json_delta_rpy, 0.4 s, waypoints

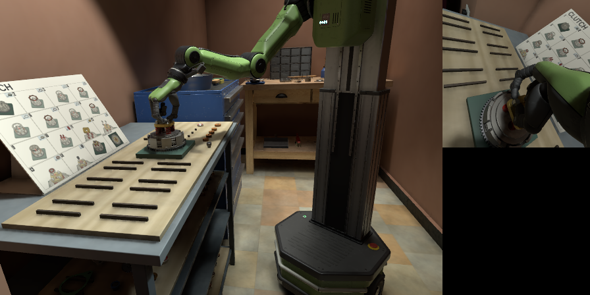R 718 -204 931, 0 0 -100, 99 -12 0, 0, tips 10 35 106, 26 53 108, 7 44 70, -10 42 62. Base. Camera 1144 553 1121, -62 -72 -31, -75 66 -5

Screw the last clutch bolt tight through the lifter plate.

{"arm": {"position": {"x": 0.1, "y": 0.0, "z": 0.0}, "grip": 0.01, "thumb": {"thumb_x": 7.0, "thumb_y": 7.0, "thumb_z": -2.0}, "index": {"index_x": -5.0, "index_y": -7.3, "index_z": -3.5}, "middle": {"middle_x": 0.0, "middle_y": 0.0, "middle_z": -0.7}, "ring": {"ring_x": 0.0, "ring_y": 0.0, "ring_z": -0.7}}}
